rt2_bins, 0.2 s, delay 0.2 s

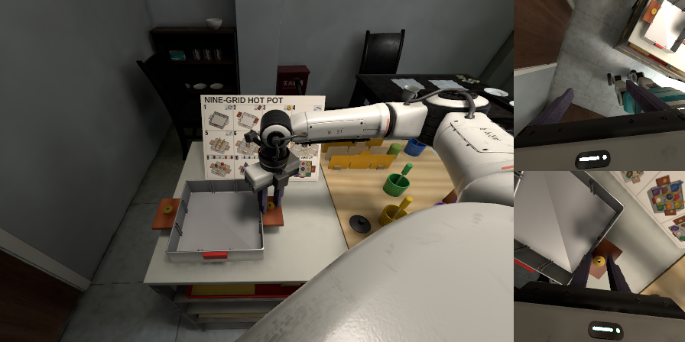R 407 -277 83, 0 0 -100, -7 -100 0, 36. L 301 322 496, 0 0 -100, 0 -100 0, 128. Base. Head -34 45. Camera 137 -46 573, 59 -40 -70, -57 -82 0

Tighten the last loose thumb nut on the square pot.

0 128 128 128 128 128 213 183 128 128 128 128 128 128 0 128 128 128 128 128
